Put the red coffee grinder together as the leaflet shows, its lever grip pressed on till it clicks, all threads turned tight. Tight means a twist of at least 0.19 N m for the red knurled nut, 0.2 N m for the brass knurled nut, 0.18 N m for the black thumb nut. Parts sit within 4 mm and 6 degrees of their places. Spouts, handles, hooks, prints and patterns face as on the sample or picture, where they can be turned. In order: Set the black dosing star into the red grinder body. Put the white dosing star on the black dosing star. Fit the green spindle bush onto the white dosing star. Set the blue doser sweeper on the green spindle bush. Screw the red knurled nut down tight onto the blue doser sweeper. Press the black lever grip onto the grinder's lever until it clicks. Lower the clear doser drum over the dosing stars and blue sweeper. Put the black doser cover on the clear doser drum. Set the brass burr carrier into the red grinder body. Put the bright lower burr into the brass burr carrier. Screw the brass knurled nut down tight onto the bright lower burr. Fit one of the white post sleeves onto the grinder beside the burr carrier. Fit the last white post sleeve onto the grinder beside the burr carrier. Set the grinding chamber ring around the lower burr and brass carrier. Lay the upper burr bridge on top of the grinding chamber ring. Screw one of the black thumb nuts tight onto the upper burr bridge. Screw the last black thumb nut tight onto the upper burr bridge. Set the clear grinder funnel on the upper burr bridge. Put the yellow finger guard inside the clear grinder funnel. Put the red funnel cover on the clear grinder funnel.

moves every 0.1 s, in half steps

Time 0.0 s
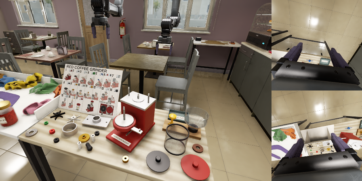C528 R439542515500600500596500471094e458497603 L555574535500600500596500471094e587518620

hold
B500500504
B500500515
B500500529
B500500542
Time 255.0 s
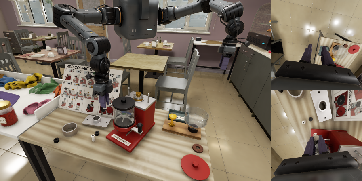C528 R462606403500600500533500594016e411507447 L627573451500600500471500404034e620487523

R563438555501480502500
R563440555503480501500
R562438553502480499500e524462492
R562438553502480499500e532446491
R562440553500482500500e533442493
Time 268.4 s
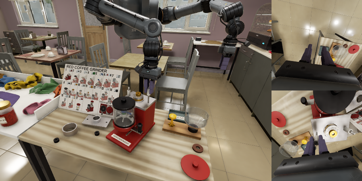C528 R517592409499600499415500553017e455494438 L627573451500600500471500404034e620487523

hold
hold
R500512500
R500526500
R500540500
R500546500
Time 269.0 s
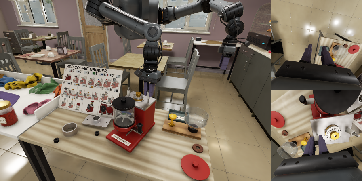C528 R517596409499600499415500553017e456497437 L627573451500600500471500404034e620487523

R500540500
R500526500500500500511
R500512500
hold
hold
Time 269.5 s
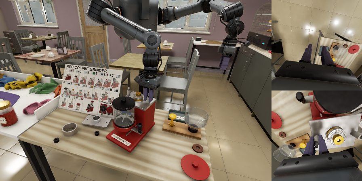C528 R517604409499600499415500553021e457501437 L627573451500600500471500404034e620487523

hold
hold
R500500500
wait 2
R500488500
R500470500500500500540
R500444500500502500540e490462504
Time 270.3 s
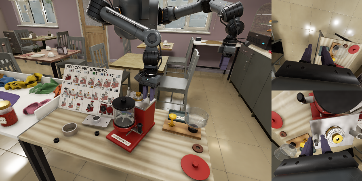C528 R517601409499600499415500553028e456499437 L627573451500600500471500404034e620487523

R493426500500502500540
R465432496500508500540
R430452497500514500540
R405478496500516500535
R397498494503516501500
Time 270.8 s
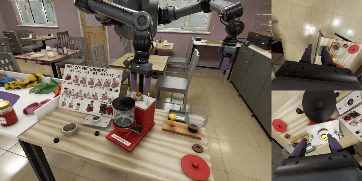C528 R503586408499600498420501560078e441491439 L627573451500600500471500404034e620487523

R395506495503516501500
R395506495500516500500e414502521
R392506494500516500500
R394506493500514500500
R395506495500514500500
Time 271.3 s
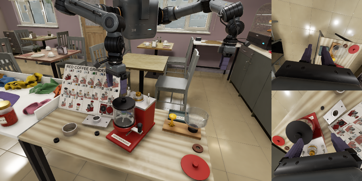C528 R473587407499600499430500572094e416493445 L627573451500600500471500404034e620487523

R395506495500516500500
R392506494500516500500
R392506494501516502500e434516542
R394506493501516502500e443514541
R396506492500516500500e445516544
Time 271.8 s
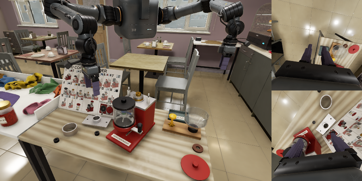C528 R446589406499600500441500581094e397498457 L627573451500600500471500404034e620487523

R394508496500516500500
R395510495500516500500
R399522493498516501500
R406540493498516501500
R424564496500516500500
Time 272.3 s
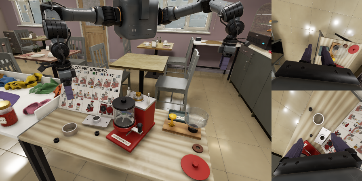C528 R418593405500600499454501589094e385505468 L627573451500600500471500404034e620487523

R444584497501516502500
R468596499501516502500e510520486 Le500498500
R486602497498516501500e520526480
R496606500497516499500
R500602500499516498500
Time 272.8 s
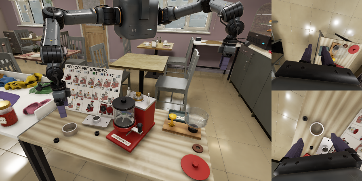C528 R406621404499600500470500595094e389511464 L627573451500600500471500404034e620487523

R502588499500512500500
R503572498500510500500
R502548499
R500528500
R500512500
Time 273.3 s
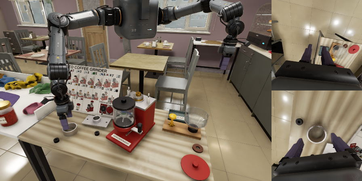C528 R406639404500600501477499597094e396518457 L627573451500600500471500404034e620487523

hold
hold
R500500500
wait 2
R500512500
R503526501
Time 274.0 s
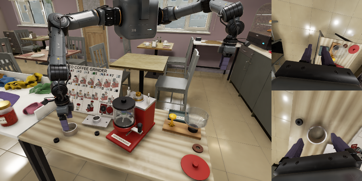C528 R406640404500600500477500597094e397518457 L627573451500600500471500404034e620487523

R503542501
R500552500
R500544500
R500526500
R499512498
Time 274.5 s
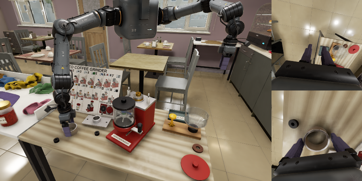C528 R407651404500600500477499597094e403525454 L627573451500600500471500404034e620487523

hold
hold
R500500500498500501479
hold
hold
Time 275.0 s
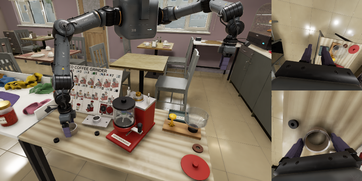C528 R407652404499600500477500597094e403525454 L627573451500600500471500404034e620487523

hold
hold
hold
hold
hold
R500486500
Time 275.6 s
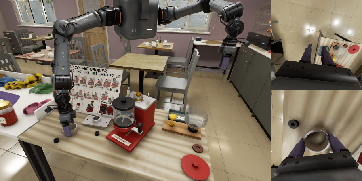C528 R407652404499600500477500597078e403525454 L627573451500600500471500404034e620487523

R500470500
R499444498
R498420501
R500404500
R500396500
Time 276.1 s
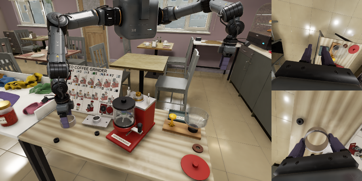C528 R407634404499600499477501597078e394516460 L627573451500600500471500404034e620487523

R500394500
R503392501
R508394502
R518398503
R541406505
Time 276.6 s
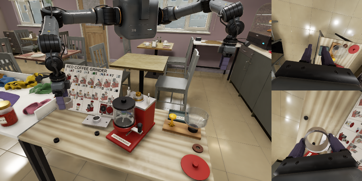C528 R408605405499600499477501597078e385509469 L627573451500600500471500404034e620487523

R565420509
R583442512
R597464515
R605480517e533484465
R607490515e537484460
